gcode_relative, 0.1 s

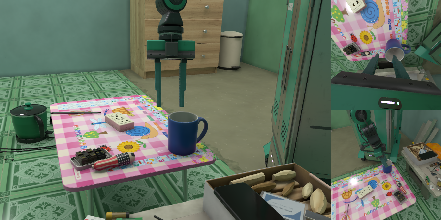R 677 218 432, -8 28 -96, -96 -29 0, 51. Camera 522 986 700, 20 -92 -35, -97 -22 3

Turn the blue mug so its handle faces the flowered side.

G91 G1 X0.5 Y-2.1 Z12.4
